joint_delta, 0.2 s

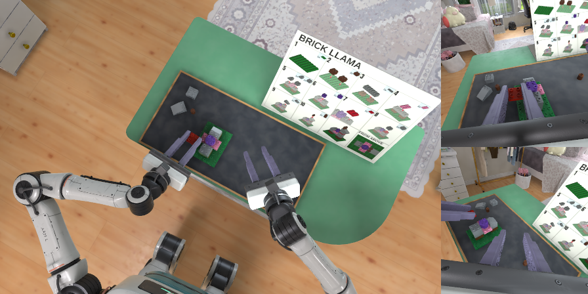R joints 96 37 -67 100 -102 68 26, 588 -42 965, 60 50 -62, 64 -77 0, 41. L joints 99 51 -83 126 -133 76 72, 565 152 907, 85 -13 -51, -14 -99 0, 30. Torso joints 136. Camera 418 -13 1877, 16 8 -98, 40 -92 -1

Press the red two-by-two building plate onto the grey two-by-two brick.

R500500500499500500500500 L510427505494494568552490
